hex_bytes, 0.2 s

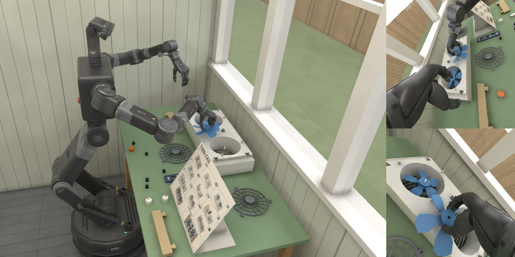R 145 1040 1650, 0 100 0, 82 0 57, 38, tips 15 18 124, 24 72 125, 7 72 125, -10 42 56, -22 42 51. L -25 888 1891, 0 100 0, -73 0 69, 58, tips 15 -10 125, 24 -83 126, 6 -83 125, -10 -40 66, -22 -40 59. Base. Camera 2006, 4 54 84, 100 -6 0

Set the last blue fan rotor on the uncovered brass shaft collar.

5838C97FF8027FA97BC0E800800800800800800800800800800800800800800800800800800800800800647800800800800800800800800800800800800800800800800800800
